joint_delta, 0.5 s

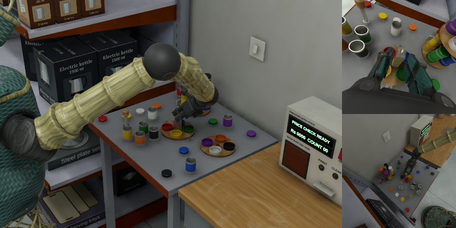R joints 141 37 11 103 13 -43 -107, 748 -258 99, 10 70 -71, 99 -14 0, 38. Torso joints 565. Base. Camera -626 -1546 1223, 61 60 -51, 70 -71 1

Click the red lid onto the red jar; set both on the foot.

R604401460554491498587500 B500500500
